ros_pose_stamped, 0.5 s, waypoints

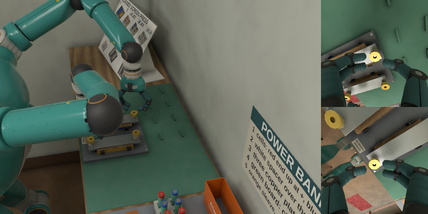R 341 -58 896, 0 1 -100, 88 -48 0, 32, tips 0 -25 129, 12 24 130, -12 24 131. L 509 58 895, -1 -1 -100, 89 -46 0, 33, tips 0 25 130, 12 -24 131, -12 -24 131. Base. Camera 331 -1036 1690, 20 79 -58, 97 -24 1
right_pose: {position: {x: 0.3410, y: -0.0577, z: 0.8961}, orientation: {x: -0.860, y: -0.509, z: -0.004, w: 0.002}}
right_gripper: {position: 0.0315}
right_thumb: {thumb_x: 0.0000, thumb_y: -0.0249, thumb_z: 0.1293}
right_index: {index_x: 0.0115, index_y: 0.0238, index_z: 0.1303}
right_middle: {middle_x: -0.0115, middle_y: 0.0237, middle_z: 0.1305}
left_pose: {position: {x: 0.5091, y: 0.0580, z: 0.8955}, orientation: {x: 0.854, y: 0.520, z: -0.004, w: 0.001}}
left_gripper: {position: 0.0325}
left_thumb: {thumb_x: 0.0000, thumb_y: 0.0254, thumb_z: 0.1298}
left_index: {index_x: 0.0115, index_y: -0.0242, index_z: 0.1307}
left_middle: {middle_x: -0.0115, middle_y: -0.0242, middle_z: 0.1308}
base: {forward: 0.0000, left: 0.0000, turn_left: 0.000}

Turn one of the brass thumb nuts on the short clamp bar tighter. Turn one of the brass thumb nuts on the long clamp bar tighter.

right_pose: {position: {x: 0.3404, y: -0.0597, z: 0.8688}, orientation: {x: -0.861, y: -0.509, z: -0.004, w: 0.002}}
right_gripper: {position: 0.0212}
right_thumb: {thumb_x: 0.0000, thumb_y: -0.0194, thumb_z: 0.1299}
right_index: {index_x: 0.0115, index_y: 0.0171, index_z: 0.1312}
right_middle: {middle_x: -0.0115, middle_y: 0.0179, middle_z: 0.1311}
left_pose: {position: {x: 0.5091, y: 0.0582, z: 0.8692}, orientation: {x: 0.855, y: 0.519, z: -0.004, w: 0.001}}
left_gripper: {position: 0.0204}
left_thumb: {thumb_x: 0.0000, thumb_y: 0.0193, thumb_z: 0.1294}
left_index: {index_x: 0.0115, index_y: -0.0164, index_z: 0.1303}
left_middle: {middle_x: -0.0115, middle_y: -0.0164, middle_z: 0.1304}
base: {forward: -0.0001, left: 0.0000, turn_left: 0.000}
